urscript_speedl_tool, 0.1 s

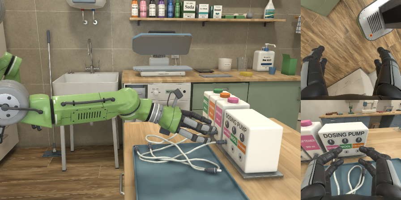R 172 283 719, 95 32 0, 0 0 -100, 40, tips 19 -28 147, 18 28 147, -18 28 147, -18 -28 147. L -493 365 893, 0 100 0, -58 0 -81, 126, tips 18 74 147, 18 -74 147, -18 -74 147, -18 74 147. Base. Camera 400, 0 26 97, 100 -1 0

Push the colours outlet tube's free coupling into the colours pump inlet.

speedl(in_tool([-0.085, 0.139, 0.051, -0.15, -0.08, 0.06]), a=5) # right
rq_move(174) # right
set_thumb([0.000, 0.000, 0.000]) # right
set_index([0.000, 0.000, 0.000]) # right
set_middle([0.000, 0.000, 0.000]) # right
set_ring([0.000, 0.000, 0.000]) # right
speedl(in_tool([0.000, 0.000, 0.000, 0.00, 0.00, 0.00]), a=5) # left
rq_move(0) # left
set_thumb([0.000, 0.000, 0.000]) # left
set_index([0.000, 0.000, 0.000]) # left
set_middle([0.000, 0.000, 0.000]) # left
set_ring([0.000, 0.000, 0.000]) # left
set_base([0.000, 0.000, 0.00])
